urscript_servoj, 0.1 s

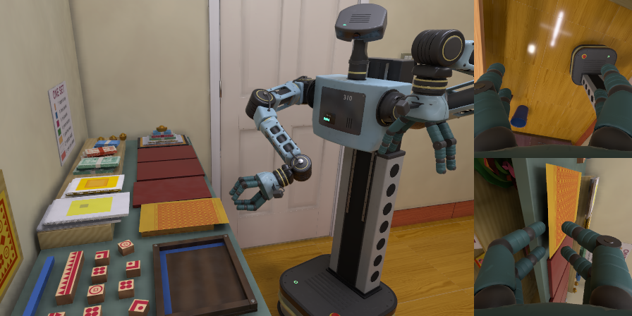R joints 88 -8 -120 82 32 -94 125, 558 26 0, 86 -30 -40, 38 -13 92, 18, tips 19 -17 131, 19 18 131, -19 18 131, -19 -18 131. L joints 12 113 8 103 -63 103 -75, 367 436 235, 0 0 -100, 0 -100 0, 112, tips 19 66 131, 19 -66 131, -19 -66 131, -19 66 131. Torso joints 622. Base. Camera 1050 810 472, -50 -80 -34, -85 53 1
servoj([1.5370, -0.1338, -2.0874, 1.4395, 0.5574, -1.6360, 2.1747]) # right
rq_move(213) # right
set_thumb([0.019, -0.017, 0.131]) # right
set_index([0.019, 0.018, 0.131]) # right
set_middle([-0.019, 0.018, 0.131]) # right
set_ring([-0.019, -0.018, 0.131]) # right
servoj([0.2031, 1.9764, 0.1343, 1.7952, -1.0929, 1.7982, -1.3050]) # left
rq_move(0) # left
set_thumb([0.019, 0.066, 0.131]) # left
set_index([0.019, -0.066, 0.131]) # left
set_middle([-0.019, -0.066, 0.131]) # left
set_ring([-0.019, 0.066, 0.131]) # left
set_torso([0.622])
set_base([0.000, 0.000, 0.0000])

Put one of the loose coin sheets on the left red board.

servoj([1.4978, -0.1517, -2.1063, 1.3605, 0.5337, -1.5822, 2.1654]) # right
rq_move(234) # right
set_thumb([0.019, -0.012, 0.129]) # right
set_index([0.019, 0.011, 0.129]) # right
set_middle([-0.019, 0.011, 0.129]) # right
set_ring([-0.019, -0.011, 0.129]) # right
set_base([0.000, 0.000, -0.0002])
